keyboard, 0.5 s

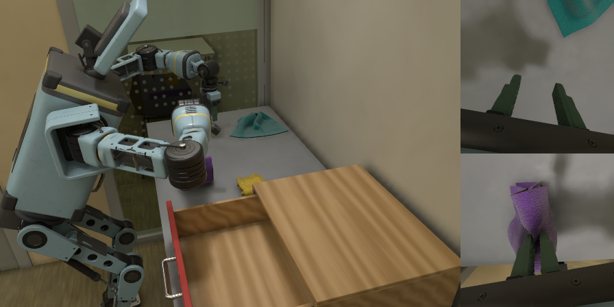R -162 678 1150, -6 98 18, 24 19 -95, 9. L -113 688 1542, 0 100 0, 48 0 -88, 46. Base. Camera 793, -2 50 87, 100 5 0

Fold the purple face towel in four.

R> d20 f48 s75 i7 j2 x4
